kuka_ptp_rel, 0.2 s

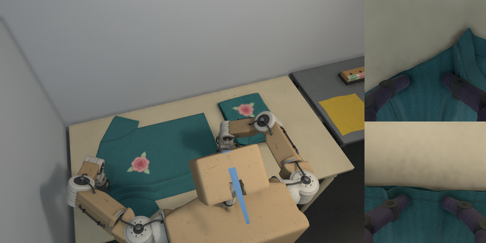R joints 89 9 -129 75 -51 8 -20, 421 -180 17, 0 0 -100, -100 0 0, 40, tips 0 -29 146, 0 28 146. L joints 86 43 -124 67 -54 10 -62, 422 441 17, 0 0 -100, 100 0 0, 41, tips 0 30 146, 0 -28 146. Torso joints 535. Base. Camera -274 209 1409, 59 -15 -80, -28 -96 -3

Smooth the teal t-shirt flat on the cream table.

R: PTP_REL {A1 0.03, A2 0.06, A3 0.02, A4 0.15, A5 -0.01, A6 -0.09, A7 0.06}
R: GRIP(0.0)
R: SET_thumb({thumb_x 0.0, thumb_y 22.8, thumb_z -8.6})
R: SET_index({index_x 0.0, index_y -29.7, index_z -13.7})
L: PTP_REL {A1 0.04, A2 0.09, A3 0.02, A4 0.18, A5 -0.01, A6 -0.09, A7 0.05}
L: GRIP(0.0)
L: SET_thumb({thumb_x 0.0, thumb_y -21.8, thumb_z -8.6})
L: SET_index({index_x 0.0, index_y 31.2, index_z -14.7})
